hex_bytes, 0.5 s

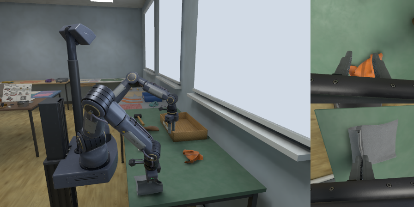R -29 598 806, -8 92 37, -17 -38 91, 3. L 112 506 1216, -1 100 0, 57 0 82, 41. Base. Camera 688, 0 25 97, 100 0 0

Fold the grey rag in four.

80697A803AF07F17EFFC8807808802800800800A05800800800
